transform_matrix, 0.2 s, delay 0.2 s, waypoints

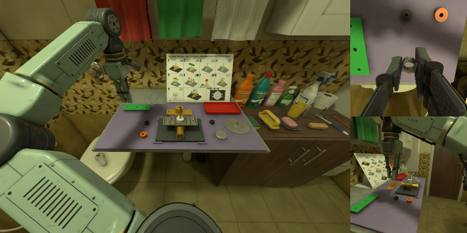R 660 242 179, -1 -1 -100, -100 -6 1, 17. Base. Camera 241 6 438, 76 6 -65, 7 -100 0
matrix: 0.061 -0.998 -0.006 0.660 -0.998 -0.061 -0.006 0.242 0.006 0.006 -1.000 0.179; gripper: 0.017
base: 0.000 0.000 0.000

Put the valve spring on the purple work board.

matrix: 0.062 -0.998 0.000 0.662 -0.998 -0.062 0.004 0.264 -0.004 0.000 -1.000 0.086; gripper: 0.014
